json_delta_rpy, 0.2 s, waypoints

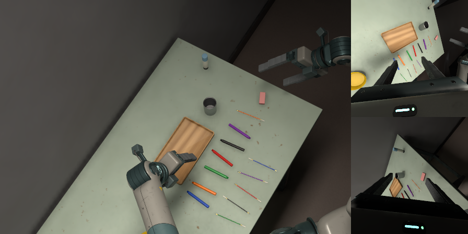R 627 83 145, 27 69 -67, -22 -64 -74, 117. L 380 466 209, 29 -42 -86, 34 -80 50, 84. Camera -234 492 1871, 43 -3 -90, -26 -96 -9

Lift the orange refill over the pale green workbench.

{"right": {"position": {"x": -14.0, "y": 27.0, "z": -12.9}, "rotation": {"roll": -13.2, "pitch": -7.5, "yaw": 13.0}, "grip": 0.60}, "left": {"position": {"x": -11.0, "y": -27.9, "z": -46.2}, "rotation": {"roll": 4.7, "pitch": 14.4, "yaw": 6.6}, "grip": 0.34}}
